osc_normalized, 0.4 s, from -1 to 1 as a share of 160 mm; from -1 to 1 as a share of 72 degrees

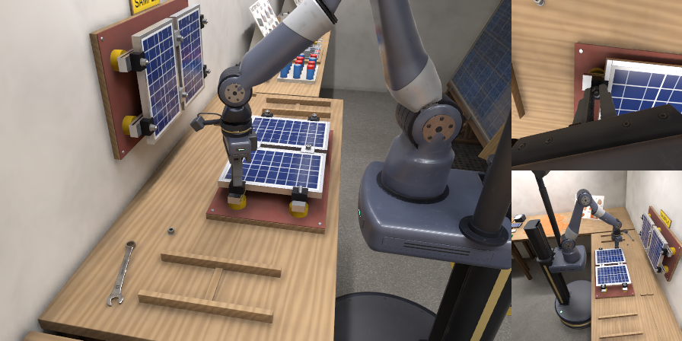R 466 92 93, 1 0 -100, 40 -92 0, 12. Base. Camera 258 873 604, 17 -84 -52, -98 -21 1

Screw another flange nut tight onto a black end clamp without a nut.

[0.000, 0.000, 0.000, 0.000, 0.001, 0.039, 0.51, 0.000, 0.000, 0.000]
